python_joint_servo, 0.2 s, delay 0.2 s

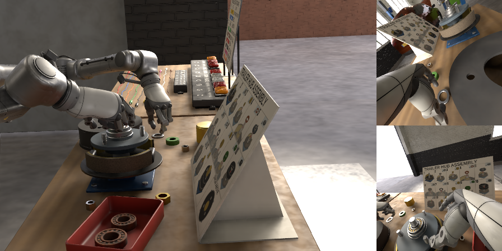R joints 73 74 -64 134 56 -46 111, 594 -86 180, 1 71 -71, 100 -3 -2, 46, tips 12 8 134, 16 94 135, 7 47 80, -11 43 71. L joints 49 68 -37 100 97 -68 -24, 660 328 22, 0 0 -100, -50 86 0, 30, tips 14 -19 122, 16 -83 124, 7 -47 81, -10 -44 71. Torso joints 542. Base. Camera 789 -1104 487, -2 95 -30, 100 1 -4
right.servo_j([1.275, 1.286, -1.116, 2.336, 0.973, -0.801, 1.937])
right.gripper.move(0.046)
right.move_thumb(0.012, 0.008, 0.134)
right.move_index(0.016, 0.094, 0.135)
right.move_middle(0.007, 0.047, 0.080)
right.move_ring(-0.011, 0.043, 0.071)
left.servo_j([0.862, 1.186, -0.642, 1.744, 1.686, -1.179, -0.416])
left.gripper.move(0.030)
left.move_thumb(0.014, -0.019, 0.122)
left.move_index(0.016, -0.083, 0.124)
left.move_middle(0.007, -0.047, 0.081)
left.move_ring(-0.010, -0.044, 0.071)
torso.move(0.542)
base.move(0.000, 0.000, 0.000)

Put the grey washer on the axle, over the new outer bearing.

right.move_middle(0.007, 0.047, 0.081)
right.move_ring(-0.011, 0.043, 0.072)
left.servo_j([0.838, 1.178, -0.649, 1.746, 1.665, -1.156, -0.414])
left.gripper.move(0.017)
left.move_thumb(0.016, -0.029, 0.122)
left.move_index(0.018, -0.073, 0.124)
